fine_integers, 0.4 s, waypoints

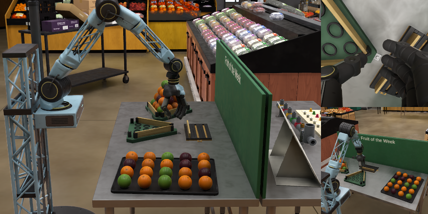R 683 56 97, 2 1 -100, 93 36 2, 26, tips 0 -26 176, 30 23 179, 0 23 178, -30 23 178. Base. Camera 487 -2325 845, 5 96 -28, 100 -5 -1
68263,5619,9702,17670,25854,312,2572,0,-2569,17588,3034,2320,17859,0,2334,17829,-3034,2342,17813,0,0,0

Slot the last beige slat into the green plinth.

74985,2598,8982,22564,21836,48,2614,0,-2611,17553,3034,2332,17854,0,2389,17826,-3034,2283,17815,-7,0,-1
